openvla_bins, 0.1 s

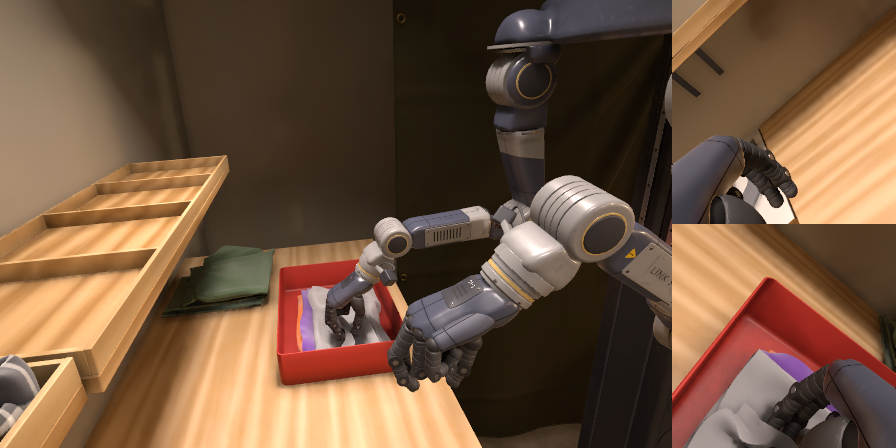R 27 238 917, 10 93 35, -99 11 -1, 9, tips 15 35 125, 24 58 126, 6 59 125, -10 40 66, -21 40 60. L 113 178 485, -4 94 35, 100 4 2, 32, tips 15 -23 124, 24 -70 125, 6 -70 125, -10 -41 66, -21 -39 59. Base. Camera 596, -6 -93 -35

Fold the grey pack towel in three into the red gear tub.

128 128 128 128 128 129 0 128 130 128 128 127 128 128 127 128 128 128 128 128 128 128 128 128 128 128 128 128 87 128 128 128 128 128 128 128 128 128 128 128 128 128 128 128 128 128 128
